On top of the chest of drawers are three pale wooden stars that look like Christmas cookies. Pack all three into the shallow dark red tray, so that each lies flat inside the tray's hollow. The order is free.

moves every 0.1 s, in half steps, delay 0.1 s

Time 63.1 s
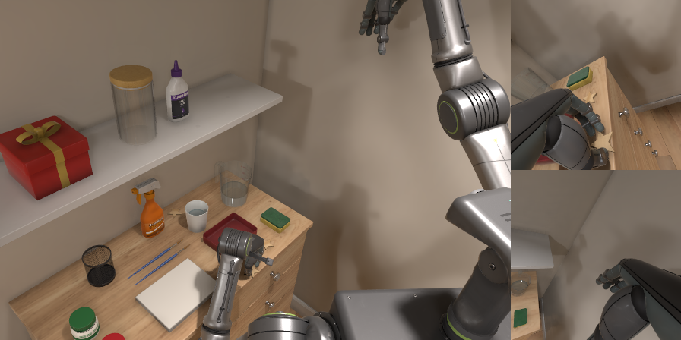C537 R584580495500600500493500600114t518487647i525624648m505625649r485625645l467623622e621590426 L521755455500600500465500406028t518466648i529422649m508420649r488452578l474454571e495754369

Lt501495499i499502500m500504499r500500496l501499497
Lt501494499i499502500r500500497l501499497
L501500497t501493498i499503499r500500497l501499497
Lt501491498m500505498r500499497l500500497
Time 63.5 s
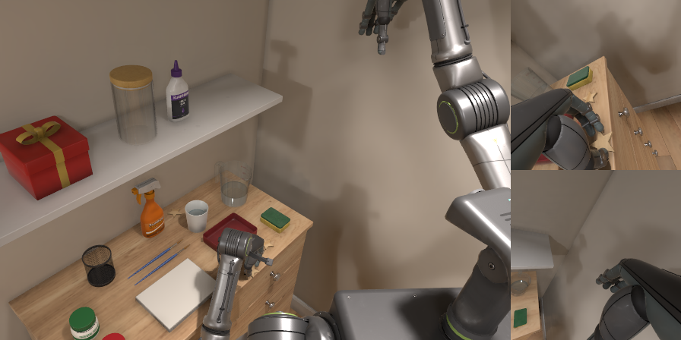C537 R584580495500600500493500600114t518487647i525624648m505625649r485625645l467623622e621590426 L521755455500600500465500406028t518467648i528422649m508420649r488452573l475453566e495755369

Li499504499r500499497l500500497
L502500499r500499497
Lr500499497l500499497
Lr500499497
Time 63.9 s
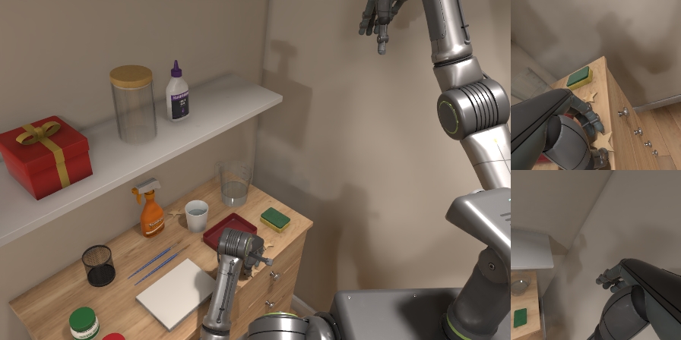C537 R584580495500600500493500600114t518487647i525624648m505625649r485625645l467623622e621590426 L521756455500600500465500406028t518467647i528422649m508420649r488451570l475452563e495755369

L502498499
L502490499r499498499l500499499
L502476499
L498454504500504500500t501495499i500502500m500503499r499498499
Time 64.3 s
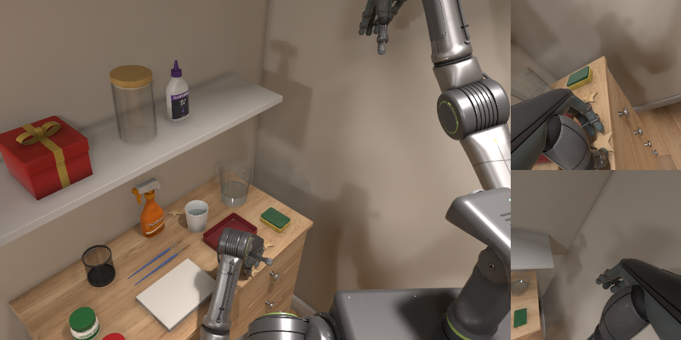C537 R584580496500600500493500600114t518487647i525624648m505625649r485625645l467623622e621590426 L520755455500600500465500406028t518467648i528422649m508420649r488450567l474451561e495754369

L493438514500508500500
L476438544500518500500i500502499
L458450575500528500500
L443466599500536500500
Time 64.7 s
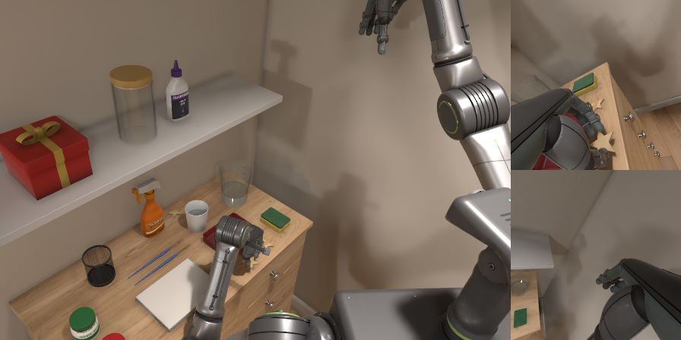C537 R584580495500600500493500600114t518487647i525624648m505625649r485625645l467623622e621590426 L518747459500600500459500409028t518467648i528422649m508420649r488448567l474451561e489750376

L436478611500538500500t501493498i499503499m500504498
L434486615500540500500t501492498i499504499
L434492615502538499500t501491497m500505498
L439496604503536501500t501491498
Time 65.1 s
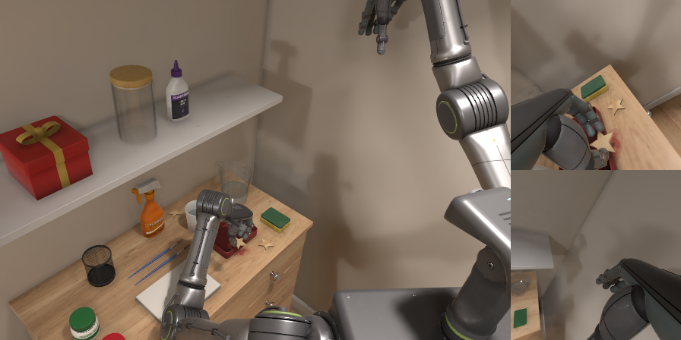C537 R584580496500600500493500600114t518487647i525624648m505625649r485625645l467623622e621590426 L508744477500600498440499420028t518467647i528422649m508420648r488448567l474451561e478736389

L447498591504530499500
L460500571503524501500
L471500550503518501500
L484500530
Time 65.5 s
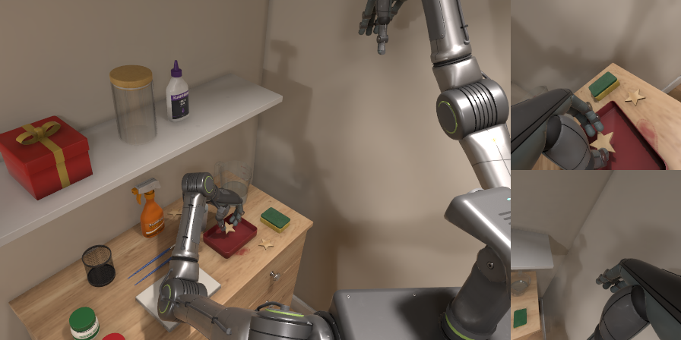C537 R584580496500600500493500600114t518487647i525624648m505625649r485625645l467623622e622590426 L499744492500600499428499431028t518467647i528422649m508420648r488448567l474451561e475725400

hold
L499498503
Lt500495499i499502500m500503500
hold
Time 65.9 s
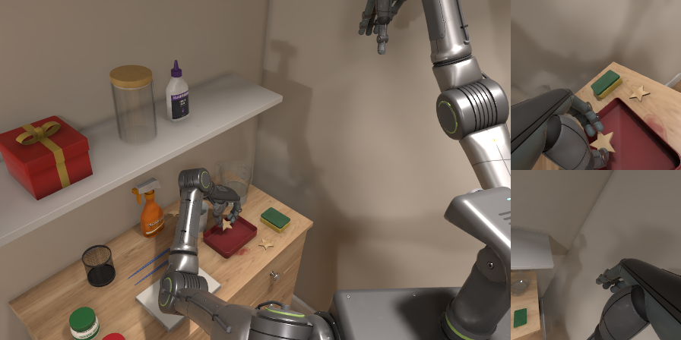C537 R584580496500600500493500600114t518487647i525624648m505625649r485625645l467623622e622590426 L498744495500600500426500433028t518467647i528422649m508420648r488448567l474451561e475722403

Lm500503499
L502508499
L502524499
L502540499
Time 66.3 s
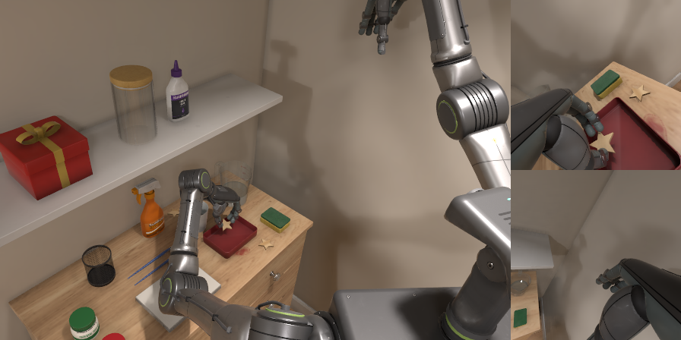C537 R584580496500600500493500600114t518487647i525624648m505625649r485625645l467623622e622590426 L498745495500600500426500433028t518467648i528422649m508420649r488448567l474451561e475722403

L502548499
L502542499
L502532496
L502518496
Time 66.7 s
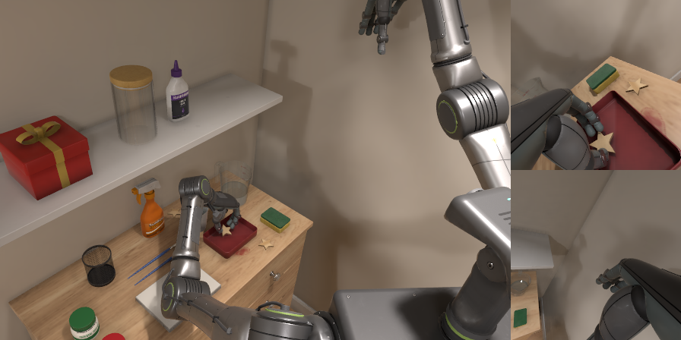C537 R584580496500600500493500600114t518487647i525624648m505625649r485625645l467623622e622590426 L498752495500600500426500433028t518467648i528422649m508420649r488448567l474451561e477725402

hold
hold
hold
L502498499i500502499
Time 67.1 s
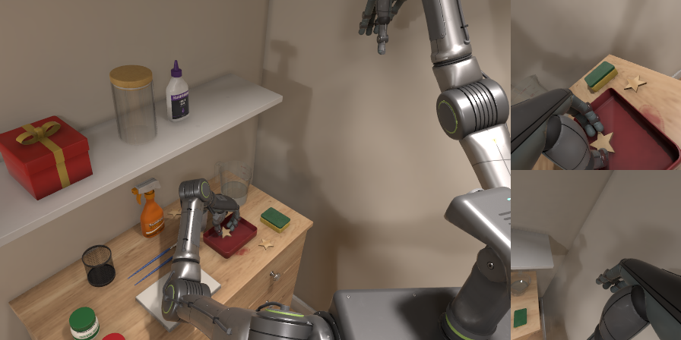C537 R584580496500600500493500600114t518487647i525624648m505625649r485625645l467623622e622590426 L498754495500600500426500433028t518467648i528422649m508420649r488448567l474451561e477726401

Lt501497499i500500499m500501499r500501502l501501502
Lt500502500i500497500m500498500r500502504l501501503
Lt500505501i500495501m500496501r500503510l501502508
Lt500506501i500495501m500496501l500502505
